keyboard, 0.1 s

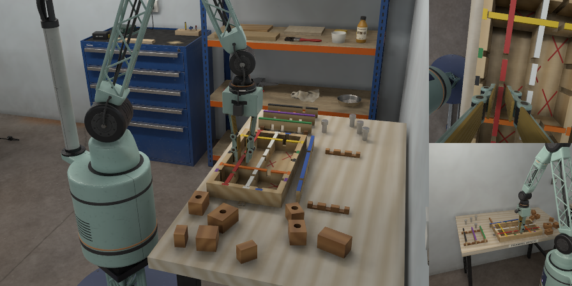R 70 782 1512, 0 100 0, 94 0 -34, 24. Base. Camera 1682, -2 44 90, 100 4 0

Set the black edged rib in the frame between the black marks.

> d3 r13 w5 e1
